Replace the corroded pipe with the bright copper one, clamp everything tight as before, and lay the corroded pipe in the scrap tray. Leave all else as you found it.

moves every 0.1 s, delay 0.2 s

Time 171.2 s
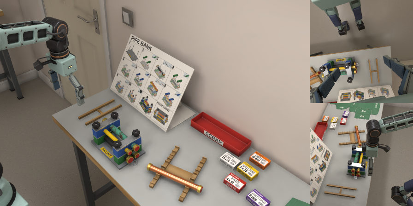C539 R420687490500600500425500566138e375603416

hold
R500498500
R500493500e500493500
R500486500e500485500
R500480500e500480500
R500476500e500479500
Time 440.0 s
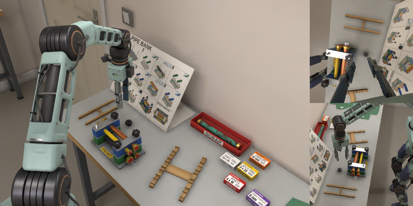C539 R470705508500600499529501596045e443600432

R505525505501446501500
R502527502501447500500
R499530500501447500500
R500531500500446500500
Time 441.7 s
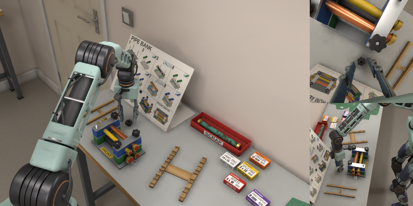C539 R474733512499600500401499510045e461616439

R500503500
hold
hold
R500499500500500500460
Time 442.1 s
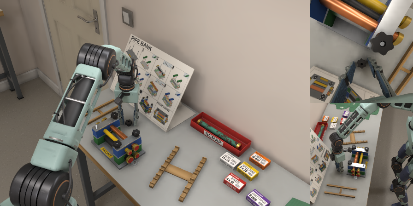C539 R474737512500600500401500510045e461618440

R500499500500500500460
R500500500500500500460
R500500500500500500467
hold
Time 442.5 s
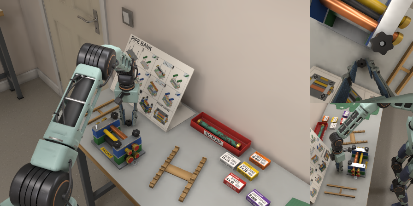C539 R474736512500600500401500510033e461618440

hold
R500498500500498500500
R500485500500487500500
R500470500500474500500
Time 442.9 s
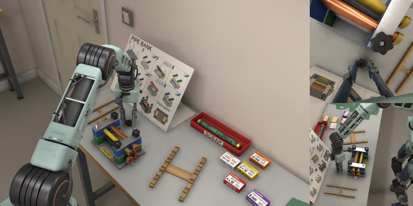C539 R474736512500600500401500510029e461618440

R500462500500461500500
R500459500500451500500
R500460500500448500500
R499460500500447500500
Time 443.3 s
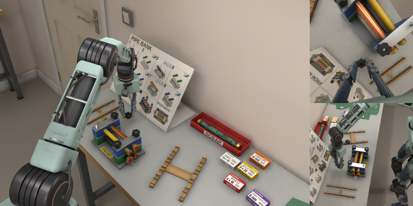C539 R474725512500600500404500473029e463612436

R496465496500447500500
R491472491500446500500
R484483484500446500500
R477492478500446501500
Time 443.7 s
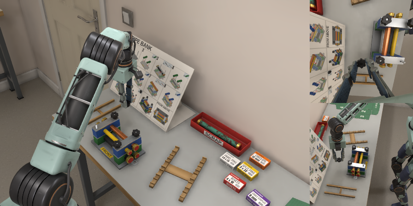C539 R472707511500600500461501408029e467606430

R473497474499446501500
R471499472500447500500
R471500472500447500500
R471500472499447500500
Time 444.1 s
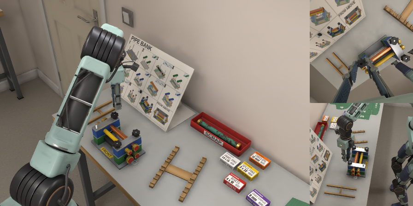C539 R462704501500600500541500409029e470598422

R472501472499447501500
R473503473500447501500
R479509479500449501500
R485514486499454500500
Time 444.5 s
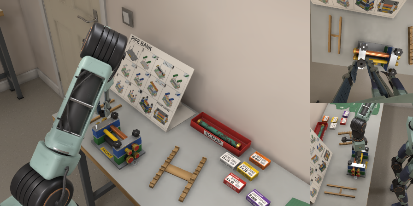C539 R450704488500600500595500468029e472593415

R493511494499471501500
R498504498
hold
hold
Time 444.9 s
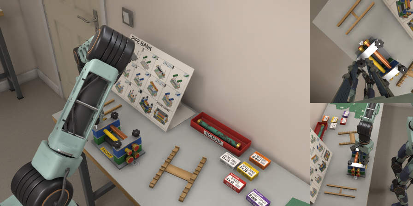C539 R444708483500600500598500522029e476594414

R500503501
R500507501
R500511501
R500512500
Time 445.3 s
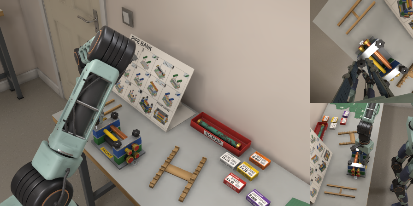C539 R444709483500600500598500521029e476595414

R500508500
hold
R500502500500500500500
hold
